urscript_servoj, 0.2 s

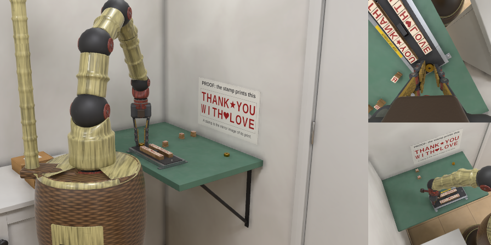R joints 9 18 36 90 0 35 161, 580 -81 41, 0 0 -100, -17 98 0, 24. Torso joints 257. Camera -1448 -416 723, 96 7 -28, 7 -100 1
servoj([0.1498, 0.3220, 0.6330, 1.5707, 0.0040, 0.6112, 2.8140])
rq_move(209)
set_torso([0.257])

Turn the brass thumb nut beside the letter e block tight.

servoj([0.1485, 0.3208, 0.6331, 1.5719, -0.0052, 0.6122, 2.8228])
rq_move(190)
